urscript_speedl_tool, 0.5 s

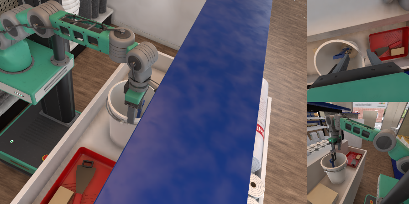R 71 726 546, 5 100 -3, -35 -1 -94, 65. Camera 1019, 15 76 64, 98 -19 0

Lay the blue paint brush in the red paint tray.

speedl(in_tool([0.000, -0.001, 0.001, 0.00, 0.00, 0.01]), a=5)
rq_move(105)
